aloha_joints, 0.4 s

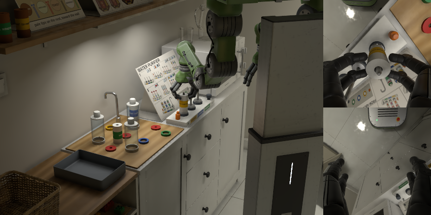R joints -13 -49 87 79 106 163 30, 366 -130 1031, 0 0 -100, 0 100 0, 126, tips 18 -74 147, 18 74 147, -18 74 147, -18 -74 147. L joints 0 2 41 62 129 134 41, 529 204 918, -1 3 -100, -1 100 3, 36, tips 18 28 130, 18 -25 131, -18 -26 131, -18 26 131. Torso joints 806. Base. Camera -1525 891 1749, 89 -25 -38, -27 -96 -1
[-0.003, 0.032, 0.714, 1.091, 2.244, 2.339, 0.707, 0.29, 0.018, 0.028, 0.130, 0.018, -0.025, 0.131, -0.018, -0.026, 0.131, -0.018, 0.026, 0.131, -0.232, -0.856, 1.526, 1.387, 1.859, 2.848, 0.520, 1.00, 0.018, -0.074, 0.147, 0.018, 0.074, 0.147, -0.018, 0.074, 0.147, -0.018, -0.074, 0.147, 0.806, 0.000, 0.000, 0.000]

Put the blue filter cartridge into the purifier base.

[-0.002, 0.027, 0.732, 1.089, 2.229, 2.359, 0.692, 0.32, 0.018, 0.028, 0.130, 0.018, -0.028, 0.131, -0.018, -0.029, 0.131, -0.018, 0.029, 0.131, -0.232, -0.856, 1.525, 1.388, 1.859, 2.847, 0.520, 1.00, 0.018, -0.074, 0.147, 0.018, 0.074, 0.147, -0.018, 0.074, 0.147, -0.018, -0.074, 0.147, 0.806, 0.000, 0.000, 0.000]
